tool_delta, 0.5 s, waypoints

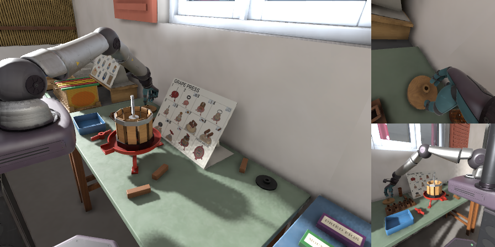R -209 500 1250, -10 99 2, 32 2 95, 46, tips 15 16 124, 23 77 125, 6 77 125, -10 41 66, -21 39 59. Base. Camera 569, 2 46 89, 100 -5 0

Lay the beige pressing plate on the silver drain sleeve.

R503510527499500503501t500500500i500500500m500500500r500500500l501500499 B500500500
